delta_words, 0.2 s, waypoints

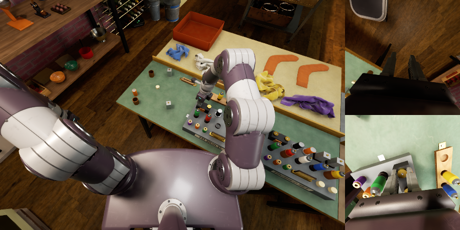R 176 757 490, -3 100 4, 59 -2 81, 24. L -452 639 258, 0 100 0, -100 0 -1, 34. Base. Head 0 62. Camera 866, 0 88 47, 100 0 0

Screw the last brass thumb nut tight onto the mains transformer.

R near 1 tipnear 1 cw 24 tipleft 1 close 24 L right 0 B500500500 E500500
